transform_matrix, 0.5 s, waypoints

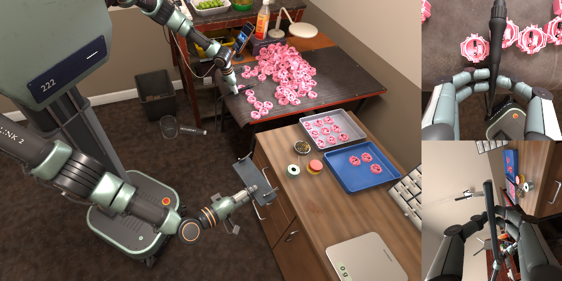R 616 83 903, 47 88 -6, -23 5 -97, 6, tips 0 -12 145, 12 11 146, -12 12 147. L 314 630 757, 24 22 -94, 68 -73 0, 8, tips 0 15 129, 12 -10 131, -12 -11 130. Camera 671 -288 1605, -30 54 -79, 88 47 -1
right matrix: 0.853 -0.231 0.467 0.616 -0.469 0.052 0.882 0.083 -0.229 -0.971 -0.064 0.903; gripper: 0.006; thumb: 0.000 -0.012 0.145; index: 0.012 0.011 0.146; middle: -0.012 0.012 0.147
left matrix: 0.691 0.682 0.239 0.314 0.645 -0.731 0.224 0.630 0.328 0.000 -0.945 0.757; gripper: 0.008; thumb: 0.000 0.015 0.129; index: 0.012 -0.010 0.131; middle: -0.012 -0.011 0.130

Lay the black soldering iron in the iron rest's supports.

right matrix: 0.853 -0.232 0.467 0.616 -0.468 0.056 0.882 0.083 -0.231 -0.971 -0.060 0.904; gripper: 0.000; thumb: 0.000 0.009 0.133; index: 0.012 -0.006 0.138; middle: -0.012 -0.008 0.137
left matrix: 0.764 0.593 0.255 0.342 0.567 -0.805 0.173 0.592 0.308 0.012 -0.951 0.818; gripper: 0.000; thumb: 0.000 0.002 0.121; index: 0.012 0.002 0.124; middle: -0.012 0.000 0.124
